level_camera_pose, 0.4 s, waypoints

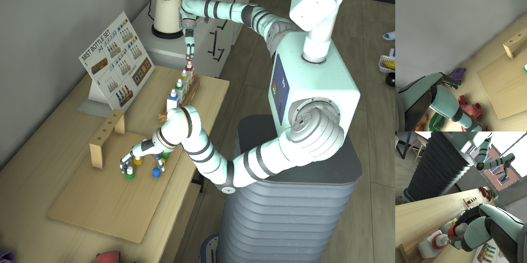R 36 950 1571, -1 100 -1, 1 -1 -100, 23, tips 13 21 104, 20 56 105, 5 57 105. L -82 822 775, 0 100 0, 100 0 2, 81, tips 13 10 103, 18 -89 104, 3 -89 105. Base. Camera 1926, 5 66 75, 100 -7 0
R509738643499600499501499400023t500500500i500500500m500500500 L480706444500600500600500502081t500500500i500500500m500500500 B500500500

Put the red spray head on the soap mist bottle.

R510740645500600500503500400008t501516495i499492498m500493497 L480706443 B500499500
